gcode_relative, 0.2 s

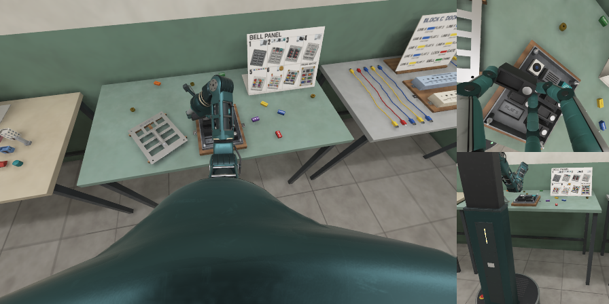R 625 40 979, 43 3 -90, 17 -98 5, 50, tips 0 -73 154, 11 7 154, -12 7 153. Base. Head -7 62. Camera 91 -8 1572, 47 -5 -88, -12 -99 0

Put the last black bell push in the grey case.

G91 G1 X0.0 Y0.0 Z0.0 A0.0 B0.0 C0.0 S34.9
M100 (base) -41.2 0.0 0.0
